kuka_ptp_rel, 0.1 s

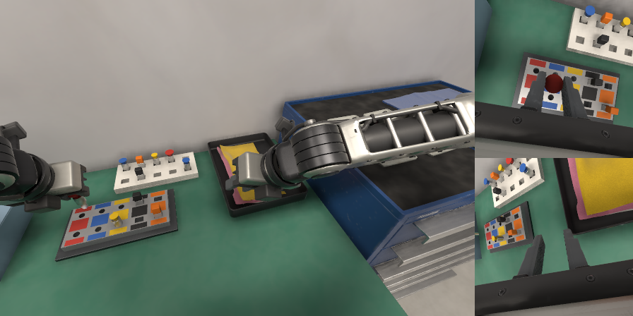R joints 93 62 -105 138 47 -55 -80, 411 -139 130, 56 32 -76, -5 -91 -42, 29. L joints 111 45 -123 114 -118 55 78, 513 183 123, 54 -3 -84, -5 -100 0, 24. Torso joints 402. Base. Head -20 40. Camera 120 -29 465, 72 -26 -64, -34 -94 0

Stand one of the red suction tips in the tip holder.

L: PTP_REL {A1 -1.55, A2 3.15, A3 0.74, A4 1.79, A5 -2.08, A6 0.57, A7 -0.74}
L: GRIP(0.0)
